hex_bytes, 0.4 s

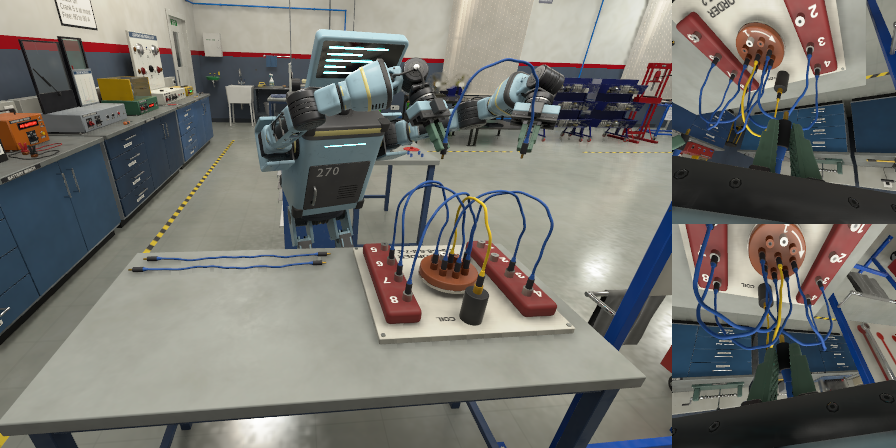R 286 197 894, 36 79 -51, 81 1 58, 14. L 528 201 933, -33 78 -53, 85 1 -52, 14. Base. Camera 604, 1 44 90, 100 -3 0

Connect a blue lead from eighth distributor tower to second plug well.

98E8099F9800800800FF198B8119FC800800800FF6800800800
